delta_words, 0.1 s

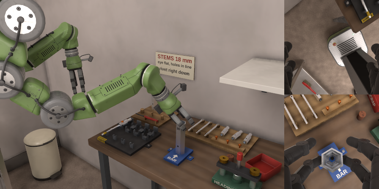R 141 457 841, 54 82 18, 32 0 -95, 49, tips 18 -33 147, 18 32 147, -18 24 146, -18 -22 146. L -313 388 1098, 9 99 -5, 23 -7 -97, 126, tips 18 74 147, 18 -74 147, -18 -74 147, -18 74 147. Base. Camera 603, -1 37 93, 100 4 0

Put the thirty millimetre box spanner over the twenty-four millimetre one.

R right 0 tipaway 0 open 5t500497500i500504500m500511500r500490500 L right 0
